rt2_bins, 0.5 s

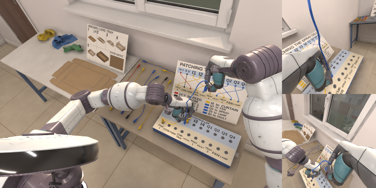R 660 -188 503, -13 23 -96, 87 49 0, 0, tips 24 45 134, 28 65 136, 9 55 79. L 654 -111 192, -13 -22 -97, -87 50 0, 0, tips 24 -47 134, 28 -64 136, 9 -56 79. Base. Camera 165 -299 1084, 46 43 -78, 54 -83 -14

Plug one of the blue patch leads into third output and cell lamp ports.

0 134 38 106 129 129 128 255 128 128 128 128 128 128 128 128 128 146 79 122 131 127 112 255 128 128 128 128 128 128 128 128 128 128 128 128
